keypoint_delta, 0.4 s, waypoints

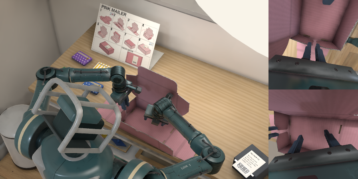R 20 1522 1197, -16 91 38, 93 27 -25, 69. L -111 1508 1279, 9 100 2, -56 7 -83, 14. Base. Camera 2340, -3 74 67, 100 5 0

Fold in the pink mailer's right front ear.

R514455469543514484460493495 L501507501495500495500500502 B500500500
